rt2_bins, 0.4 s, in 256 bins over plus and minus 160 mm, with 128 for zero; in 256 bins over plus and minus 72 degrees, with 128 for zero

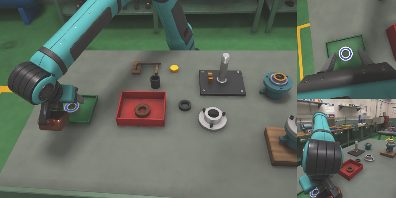R 653 -336 56, -53 -3 -84, -7 100 0, 66. Camera 1178 55 662, -67 -16 -73, -16 98 -7

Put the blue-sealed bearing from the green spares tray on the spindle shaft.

0 128 128 128 128 128 128 103
